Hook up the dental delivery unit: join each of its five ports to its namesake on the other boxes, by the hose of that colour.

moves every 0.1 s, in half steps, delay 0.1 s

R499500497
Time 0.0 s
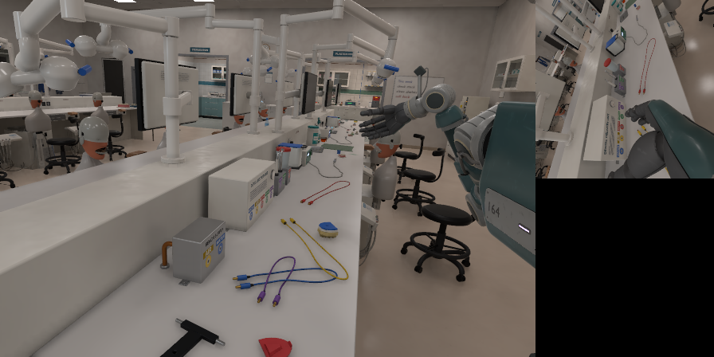C517 R582525510405525517527543586096t515488623i521606624m504606625r487607622l472604602e659572456

Rm500498500
Ri498500500m500481499r500489501l500498501
R497498498i496500500m500456485r500458494l502476507
Ri495500500m502445462r502437467l506446496
Rm502459456r503449447l507439468
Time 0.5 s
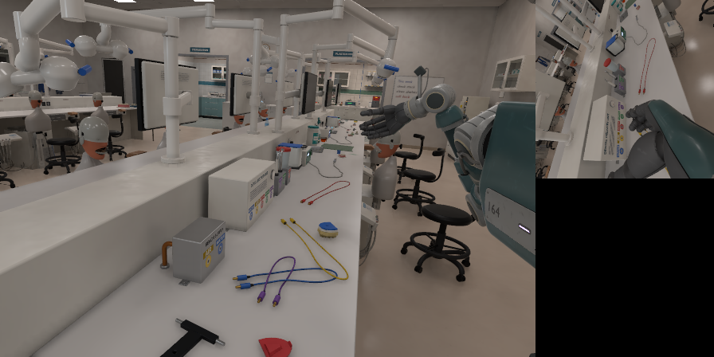C517 R582525510405525517527543586080t515488623i517606624m504561609r488563614l474577609e659572456

Ri498500500m502482469r502476457l505461455
Rl501489465
Rm500499494l500501484
Rm500500495r500500498l500501494
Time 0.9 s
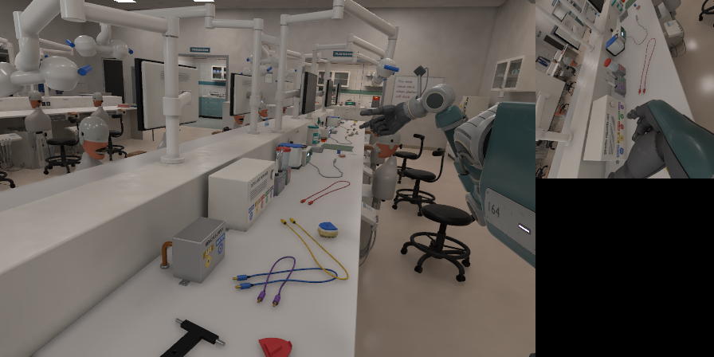C517 R582525510405525517527543586071t515488623i516605624m506543578r490539571l478539563e659572456

Rr500501496l501500497 B500499500
Rr500501496 B500496499
Rr500500498 B500492499
Rr500501499 B500487498
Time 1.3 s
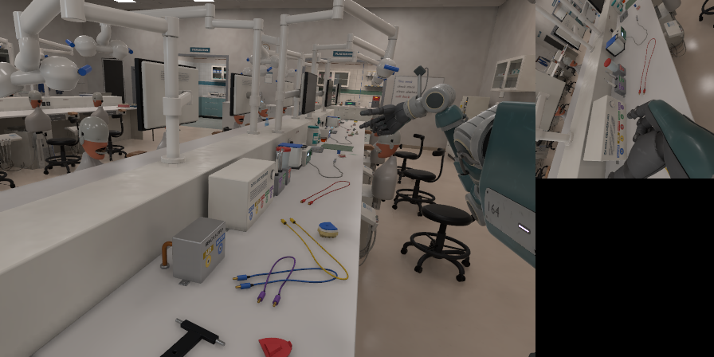C517 R582525511405525517527543586072t515488623i516605624m506544574r490540567l479539560e659572457

B500483497
B500479496
R499500497r500500499 B500476496
B499472495
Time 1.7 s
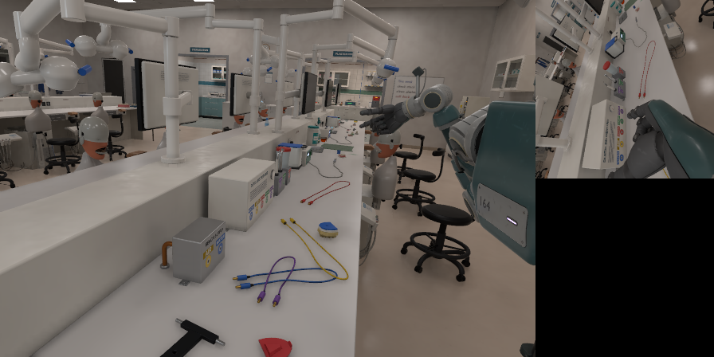C517 R584525520405525518528543586071t515488623i516605624m506544574r490540567l479539560e661572465

B499468495
B499464494
B500462494
B500459493
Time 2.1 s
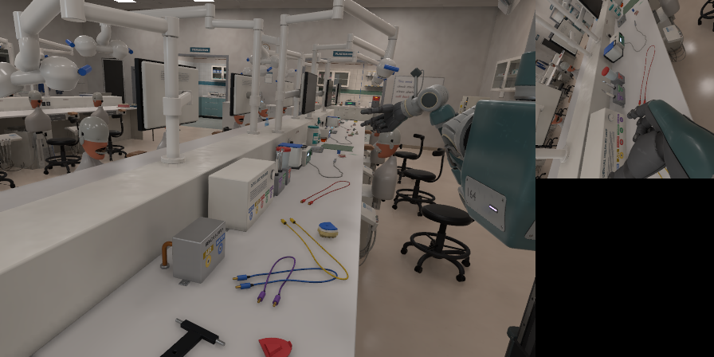C517 R589525535405525520529543585071t515488623i516605624m506544574r490540566l479539560e665572478

B499457493
B499454492
B499452492
B500450491
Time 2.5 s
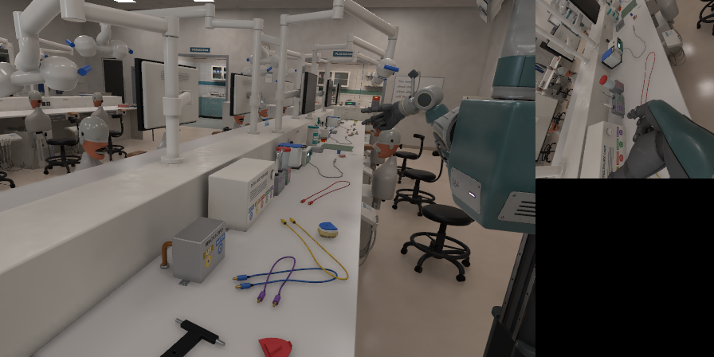C517 R595525553406525522531543585071t515488623i516605624m506544574r490540566l479539560e670572495

B499448491
B499447491
B499446491
B499446491
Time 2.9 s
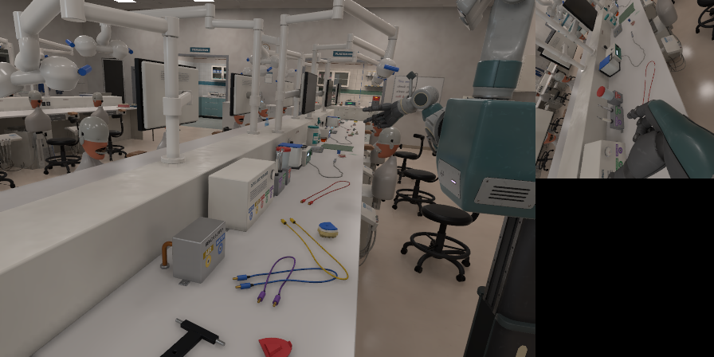C517 R603525576406525524533543584071t515488623i516605624m506544574r490540566l479539560e676572515

B499446491
B499446491
B500447491
B500447491
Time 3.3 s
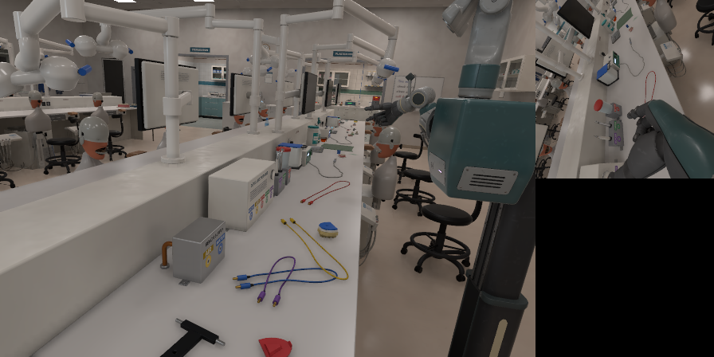C517 R611525598407525526535543583071t515488623i516605624m506544574r490540566l479539560e683572536

B499449491
B499450492
B499452492
B499453492
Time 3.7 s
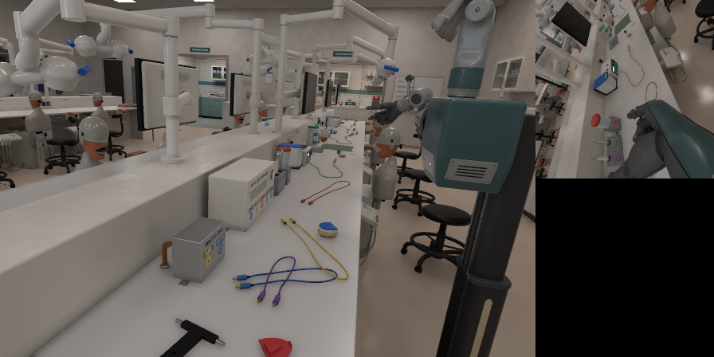C517 R619525618407525529537543582071t515488623i516605624m506544574r490540566l479539560e689572555

B499456492
B500459493
B500462494
B500465494
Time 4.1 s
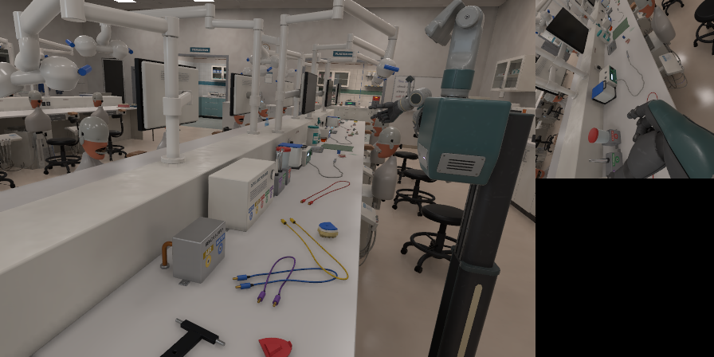C517 R627525636408525530539543581071t515488623i516605624m506544574r490540566l479539560e695572570

B499468495
B499472495
B499475496
B500479496
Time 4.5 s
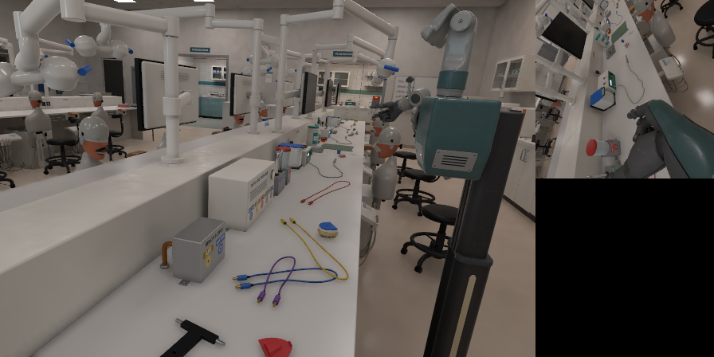C517 R632525647409525532540543581071t515488623i516605624m506544574r490540566l479539560e700572581

B500483497
B500488498
B500492499
hold
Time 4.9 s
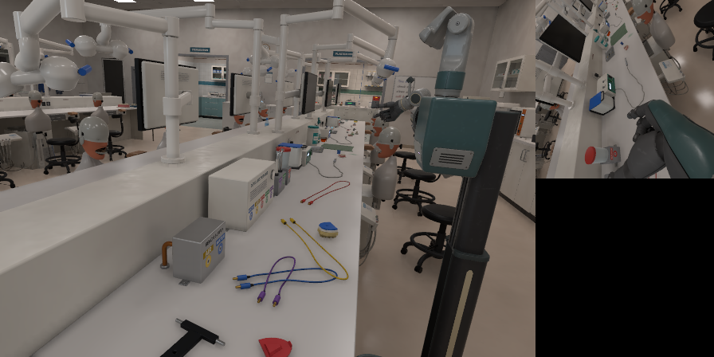C517 R635525653409525532540543581071t515488623i516605624m506544574r490540566l479539560e702572586

hold
hold
R489510495499492497500t500504501i500497501
R479526495500484493500t500509501i500491501
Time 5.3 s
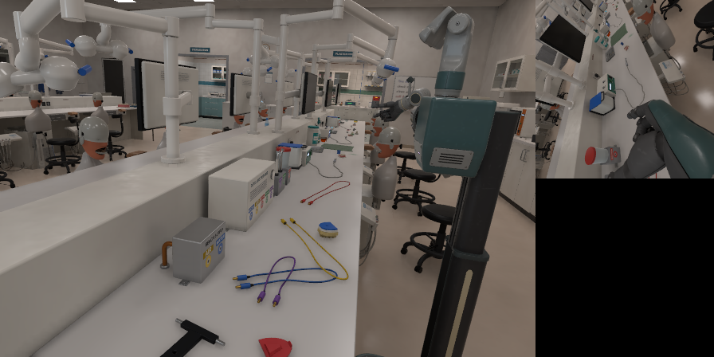C517 R634526652408526531539543581070t515489623i516605624m506544574r490540566l479539560e702572586

R461548493502470487500t500511501i500489501
R446562487505456482500t500512500i500488499
R436574483506448477500t500511495i500487490
R430580481508446478500t500512489i500486484
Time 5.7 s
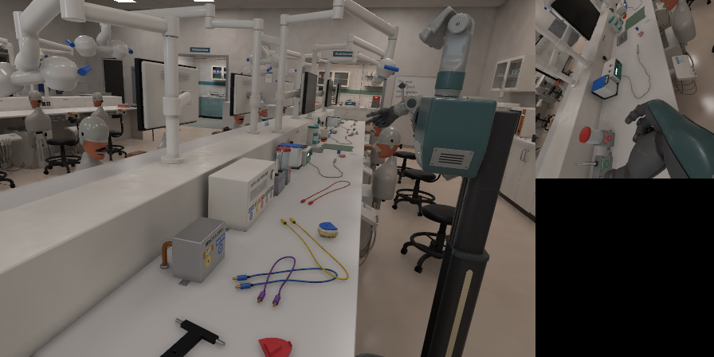C517 R624538650407536506520537591047t515504624i516588623m506544574r490540566l479539560e702574584

R428584482509446477500t500512484i500489485
R428584482510446478500t501509487i501490492
R428582482515446479500t501511492i501490497e497486522
R429582480516446480500t501510497i501494499
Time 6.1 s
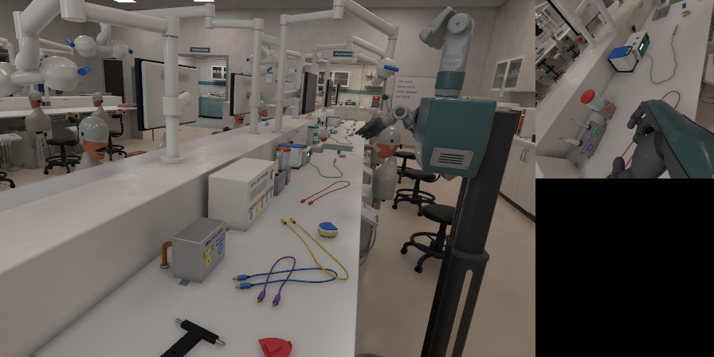C517 R610556645418551475489529595025t516518608i516573608m506544574r490540566l479539560e701573586

R427582479518448481500t501505499i501495500
R425582478518448481500t500501500i500497500
R425582478520448485500
R425582478522448486500t500501500
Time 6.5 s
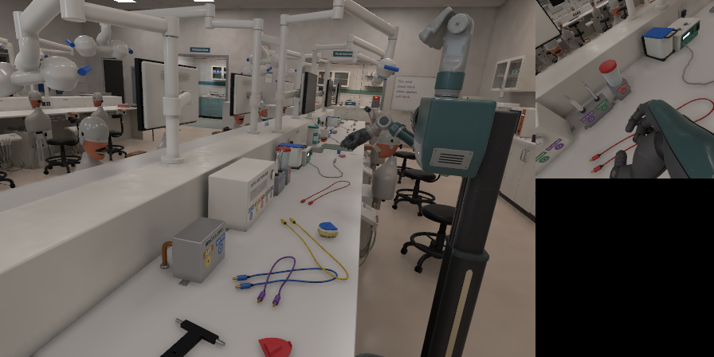C517 R596573641439565455458521588017t517523607i517568608m506544574r490540566l479539560e697570594

R427582476523450487500t500503500
R427582476525452488500t500505498i501494498m500500499r500500499l500500499
R427582476526452491500t500502500i500499500m500500501r501500500
R427582476525452493500t501504499i501496499m500500499r500500499
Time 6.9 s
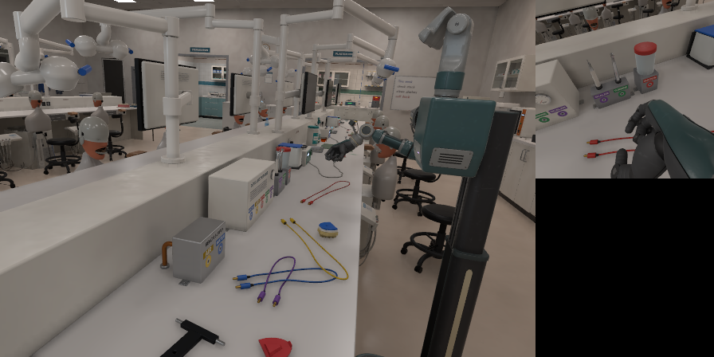C517 R582591636462577449431513571012t517527606i518565607m506543574r490540566l479539559e688567603

R428582475525452495500t500500501i499502501m500500501r500500501
R429582473526452498500
R430578474527454499500
R437570476525458503500i500501500
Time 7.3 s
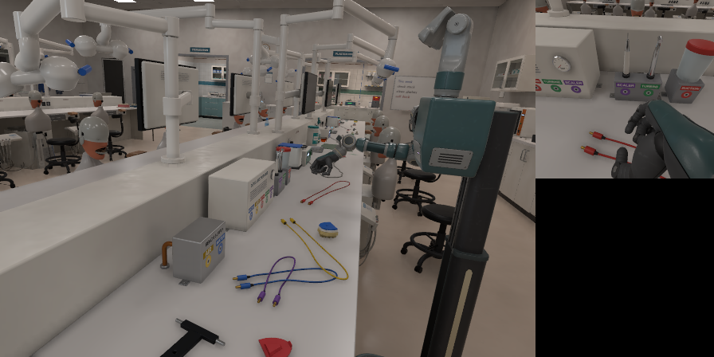C517 R568609631482587453411505545013t517527607i517566608m506543574r490540566l479539559e675567611

R452552482519468504500
R469534486512480504500
R487516491506490502500
R496504495
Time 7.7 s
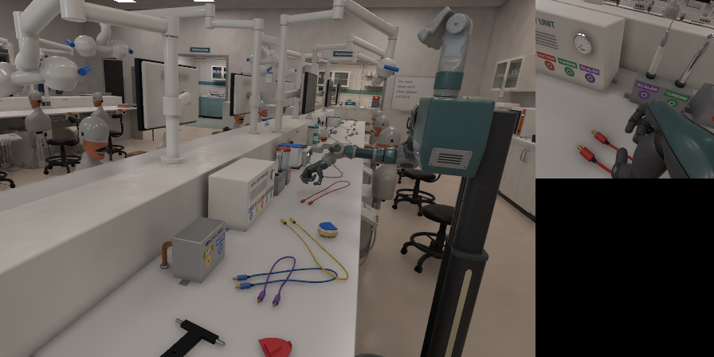C517 R561618629488590459404501529013t517527607i517567608m506543574r490540567l479539559e666571611

hold
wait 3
R502496497
R503496495
hold
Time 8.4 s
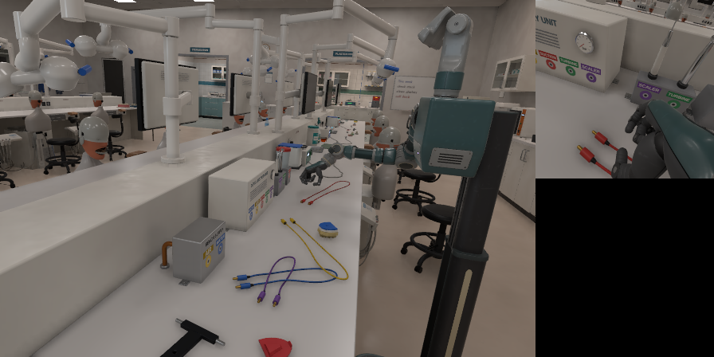C517 R561617629488590459404500529013t517527607i517567608m506543574r490540567l479539559e666571611

hold
hold
R496508495503498499500
R491520489506496499500
R482538483508492498500
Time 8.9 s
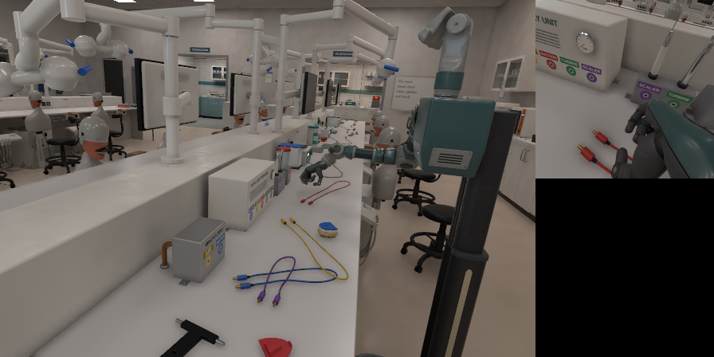C517 R560618629488591460404500528013t517527607i517567608m506543574r490540567l479539559e665572611

R478554480511488498500
R475562476514488497500
R480560476514490497500
R486550481511492498500
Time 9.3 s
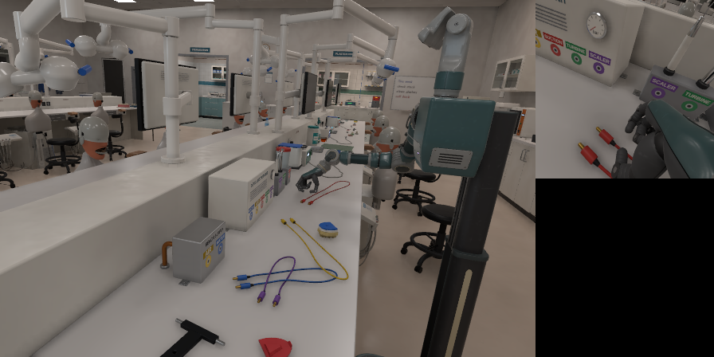C517 R556630625493594467402500521013t517527607i517567608m506543574r490540567l479539559e659577608

R495538487508496498500
R498524492
R501514496503500499500
hold
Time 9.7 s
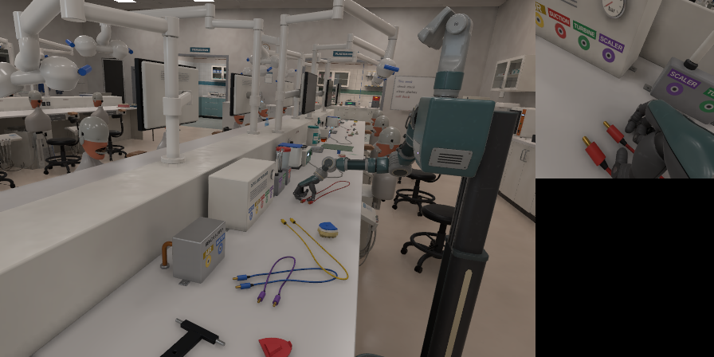C517 R554637623495595471402500519013t517527607i517567608m506543574r490540567l479539559e657579606

hold
hold
R502500497t500505500i500495500
R503498495
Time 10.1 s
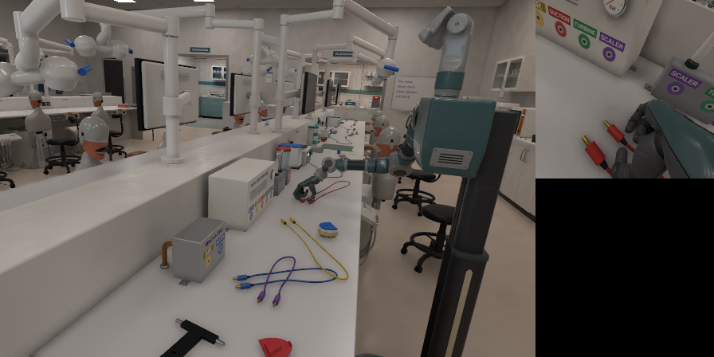C517 R554637623495596471402500518013t517527606i517567608m506543574r490540567l479539559e657579606

hold
Rt500503500i501495500
Ri501495500
Rt500502500i501495500
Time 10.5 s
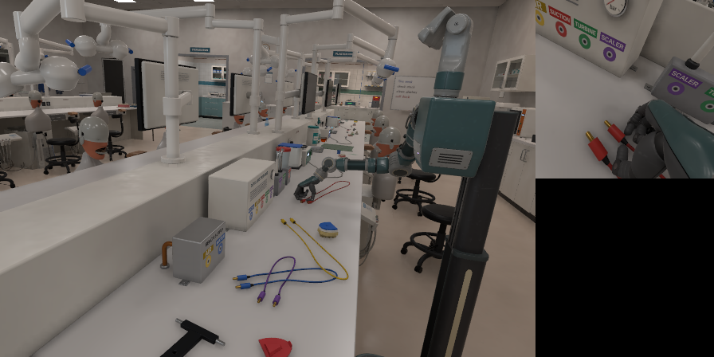C517 R554637623495596471402501518005t518531607i518561608m506543574r490540567l479539559e657579606

Rt500503500i500495500
Rt500504500i500495500
Rt500501499i500498499r500500499
Rt501504498i501496498m500500498r500500498l500501499
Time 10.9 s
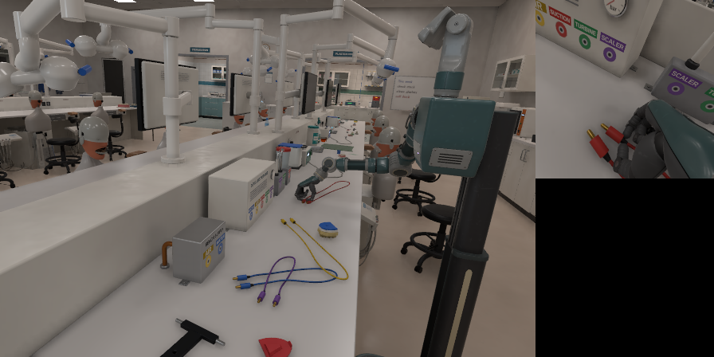C517 R554637623495596471402501518000t518534607i519555608m506543574r490540567l479539559e657579606

Rt500506497i501494497m500500497r500500497l501500497
Rt500504498i500496498m500500497r500500497l501500497
R499494497t500502499i500498499m500500497r500500497l501500497
R499486497m500500497r500500497
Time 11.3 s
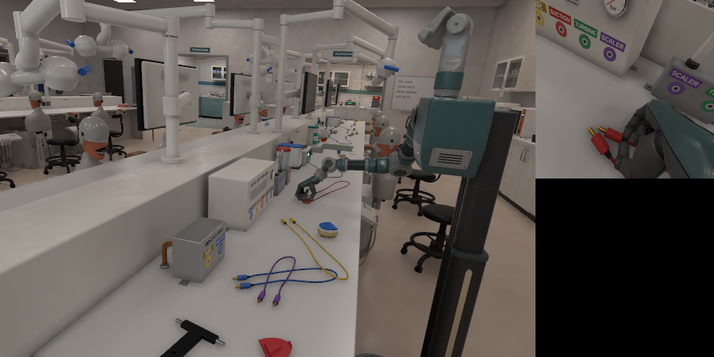C517 R554637623495596471402501518000t518535606i519554607m506543571r490540563l479539556e657579606

R501468498m500500497l500501498
R502454497i500497499m500500497r500501498
R502454497
R501464498
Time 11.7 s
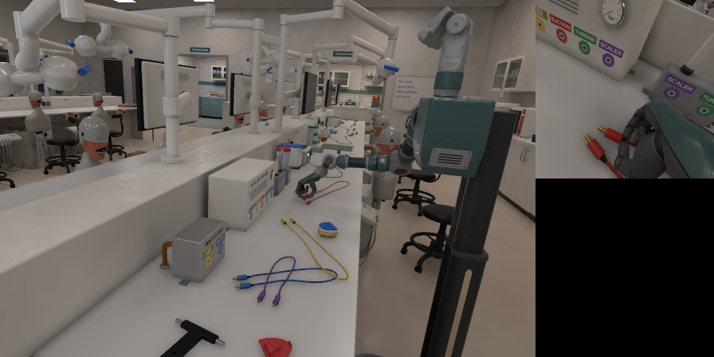C517 R554630623495596471402500519000t518535606i519554608m506543568r490540560l479540554e659576608

R501480498
hold
hold
hold
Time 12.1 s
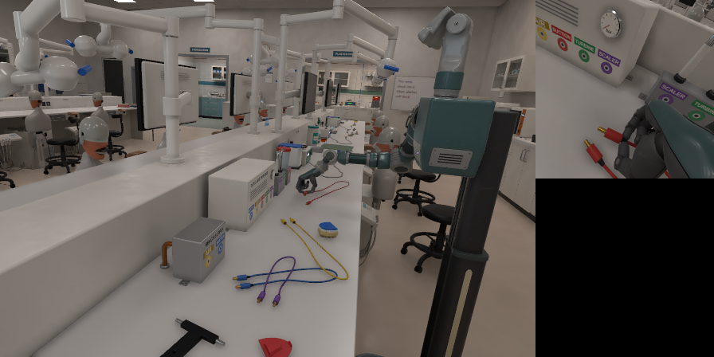C517 R554627623495596471402500519000t518535606i519554608m506543567r490541560l479540554e659575609

R503492507499508502500
R505482521499518502500
R509470540496532502500
R511462554494542501500
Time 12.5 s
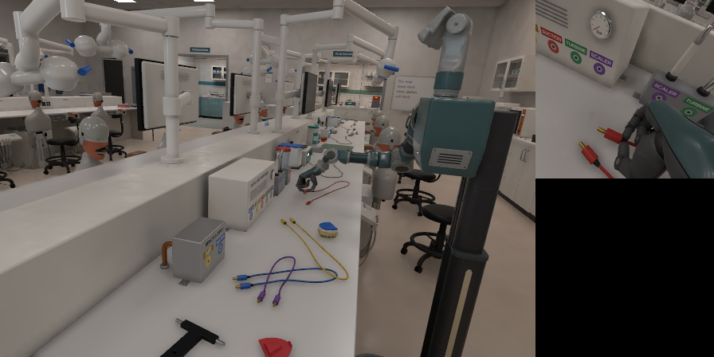C517 R555624628491595471405500530000t518535606i519554608m506543567r490541560l479540554e661574610

R512456564493550503500
R514454568493554503500
R515458571494556505500
R513464572494556505500
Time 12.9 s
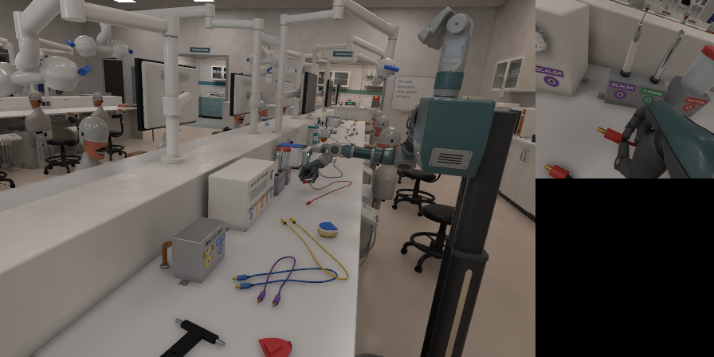C517 R557615642478593472422500562000t518535606i519554608m506543567r490541560l479540554e665572611

R514476575495556507500t500504499m500501500r499501499
R514488578495558507500i501496498m500501499
R513498580495558507500t500505498m500501498r500501498l500501499
R513502580497556508500t500505498i501495498m500501498r500501498l500501498
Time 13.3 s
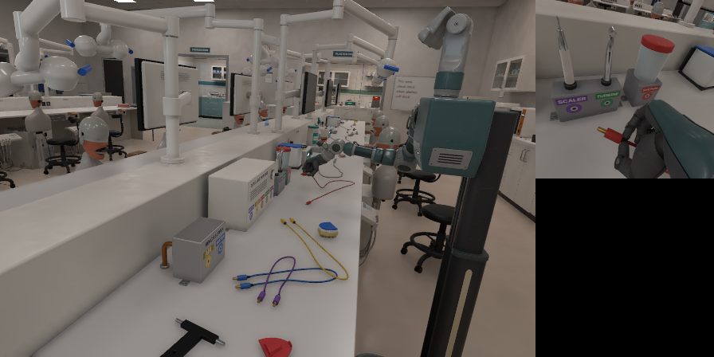C517 R559612658463591480453500588000t518536606i519554608m506544566r490541559l479540554e663575608

R513508580498556506500t501506497i501494497m500500498r500501498
R513516577498556506500t501507497m500500498r500501498l500501498
R511522576500556507500r500501498
R512528574502556508500
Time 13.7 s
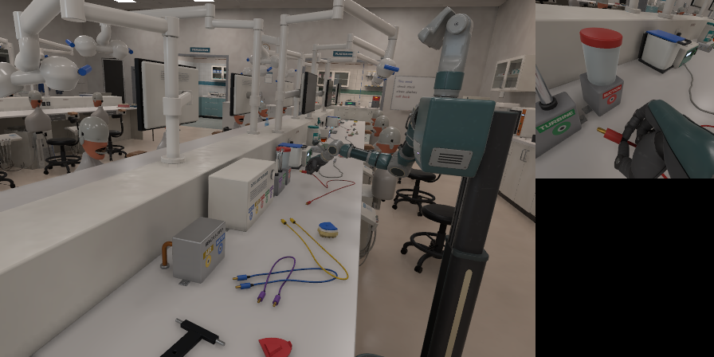C517 R561615676454588495490500599000t518536606i519553608m506545563r490543557l478542551e655580605

R508532569502554508500
R503536563503548507500
R489540548502536504500
R477540533502522501500
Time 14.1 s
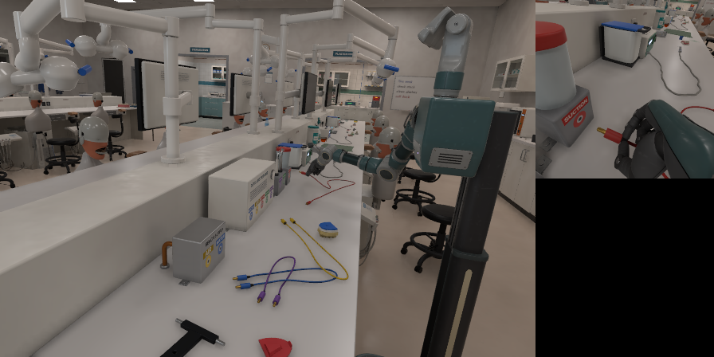C517 R562623690450586511523500597000t518536606i519553608m506545563r490543556l478542551e642583602

R474532516502510501500
R481520506
R491508499t500506497
R497500498t500504498i500496498
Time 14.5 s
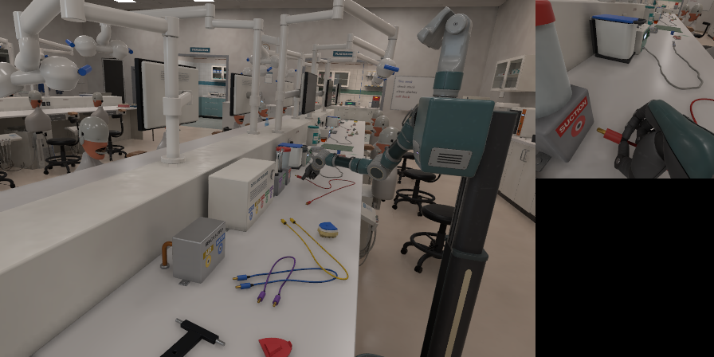C517 R557628692450586514527500596000t518536606i519553608m506545563r490543556l478542551e634582602

Rt500503499i500497499m500500501r500500501l501499501
Rm500500502r500499502l501499502
Rm500500503
R491500499r500499502
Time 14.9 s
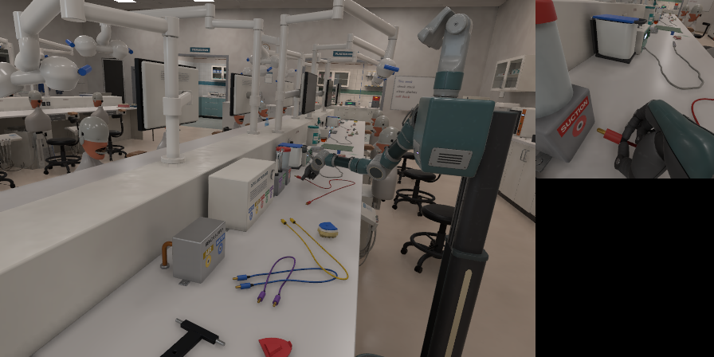C517 R557628692450586514527500596000t518535607i519553608m506545565r490542558l479541553e634582602

R482502502
R473504503
R476504503
R477500501
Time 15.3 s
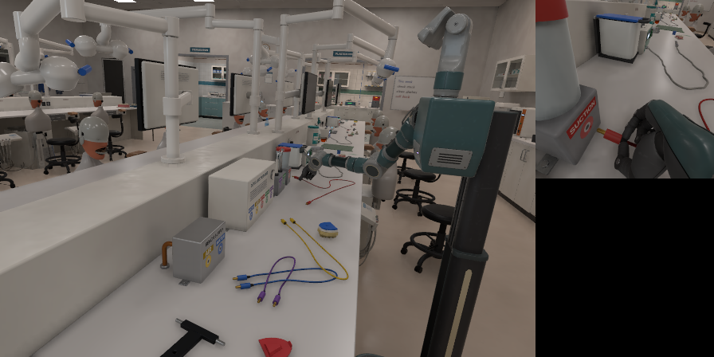C517 R552629694450586514527500596000t517535607i519553608m506545566r490541559l479541553e628580602

R480496501
R484496501
R490496500
R489490498t501505498i501496497l500500501
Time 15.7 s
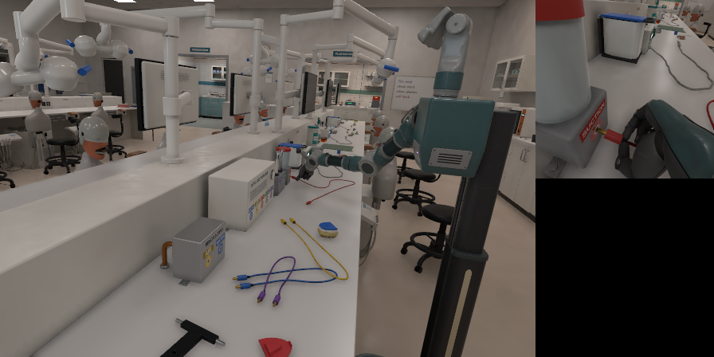C517 R550630695451586514527500596000t516536607i519554609m506545566r490541559l479541553e624578602

R489484495i501495497r500501499l500499500
R490482493m500500499l500500499
R486478493
R485480494502500501500t502505498i501494497m500500498r499500498l500501499
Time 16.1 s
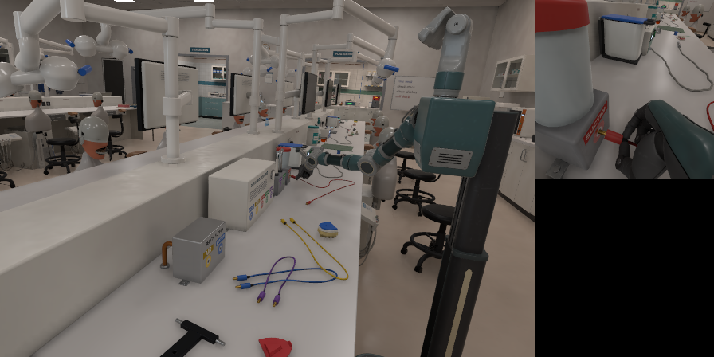C517 R549628694451586514527500596000t516536606i519554609m506545565r490542558l478541552e624578602

Rt502506497m500500498l500501499
Ri502492496r500501498
R489492495t502506497r500501499
Rm500500499
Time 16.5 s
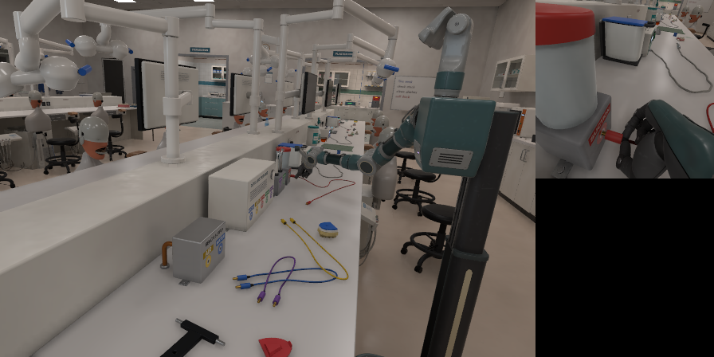C517 R548627694451586514528500596000t516537605i520555610m506545564r490543556l478542551e623578602

R483492496
R475490495
R463490494
R453488494
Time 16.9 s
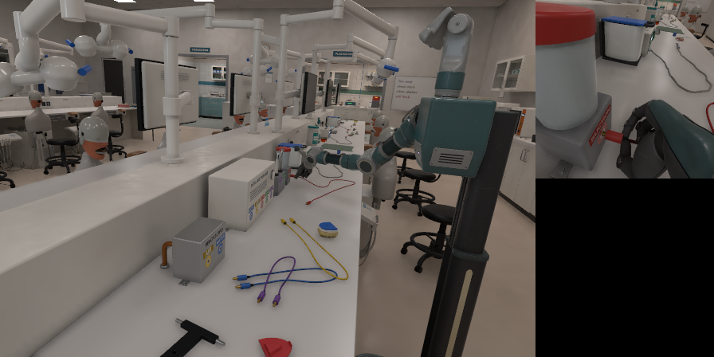C517 R548627694452586514529500596000t515538604i520555609m506545563r490543556l478542551e621577602

R448486494
R447484493
R451486493
R454490493
